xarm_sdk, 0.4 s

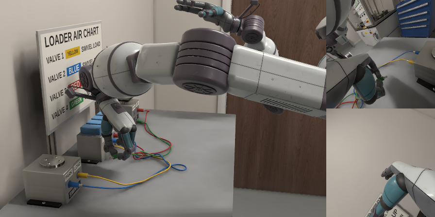R 653 -286 450, 71 70 13, 66 -71 23, 119, tips 21 -14 152, 30 130 154, 6 130 155. L 799 158 46, 3 8 -100, 89 -45 -1, 0, tips 24 -44 133, 27 -71 135, 9 -56 78. Camera 485 1062 488, 19 -94 -30, -98 -20 0
right.set_servo_cartesian([652.6, -286.3, 449.7, 61.3, -74.5, 162.5])
right.set_gripper_position(850)
right.move_thumb(21.3, -13.6, 151.9)
right.move_index(30.0, 129.6, 153.6)
right.move_middle(5.7, 130.3, 154.5)
left.set_servo_cartesian([798.6, 158.0, 45.7, -179.3, -4.7, 63.3])
left.set_gripper_position(0)
left.move_thumb(24.3, -44.2, 132.6)
left.move_index(27.0, -71.2, 135.1)
left.move_middle(8.7, -56.1, 78.2)

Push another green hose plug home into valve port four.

right.set_servo_cartesian([652.7, -286.3, 449.6, 61.3, -74.5, 162.4])
left.set_servo_cartesian([791.0, 120.2, 72.4, -185.8, -8.2, 54.6])
left.move_thumb(27.2, -63.2, 122.6)
left.move_index(31.0, -53.1, 124.0)
left.move_middle(8.7, -54.9, 79.1)
